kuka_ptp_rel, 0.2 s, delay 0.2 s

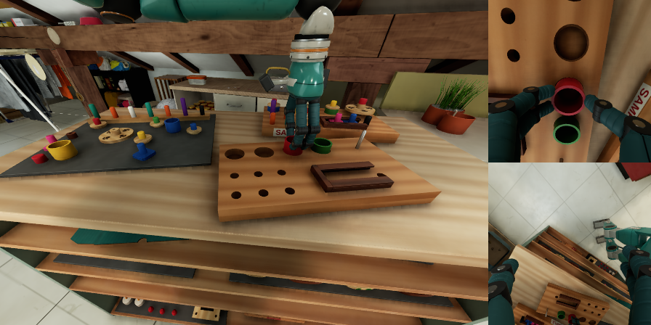R joints 94 89 -50 117 116 -106 -112, 360 -295 335, 0 1 -100, -98 21 0, 126, tips 0 -75 146, 12 74 147, -12 74 147. L joints 68 59 -57 99 -102 88 105, 481 224 64, 2 -2 -100, 62 79 -1, 36, tips 0 27 145, 12 -26 146, -12 -26 147. Torso joints 471. Base. Head 46 36. Camera 169 63 237, 56 58 -59, 72 -70 0

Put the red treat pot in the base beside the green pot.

R: PTP_REL {A1 0.01, A2 -0.06, A3 -0.03, A4 -0.07, A5 -0.04, A6 -0.02, A7 -0.02}
L: PTP_REL {A1 -0.24, A2 -0.17, A3 -0.19, A4 -0.25, A5 -0.27, A6 -0.33, A7 -0.13}
L: GRIP(20.9)
